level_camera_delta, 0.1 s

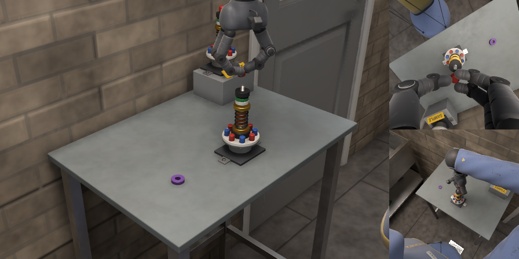R 108 469 1092, 1 100 0, -97 1 -23, 4, tips 0 -16 159, 15 10 160, -15 11 161. Camera 686, 0 50 87, 100 1 0

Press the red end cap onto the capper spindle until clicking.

R500500500500500500496t500506497i500495498m500494497
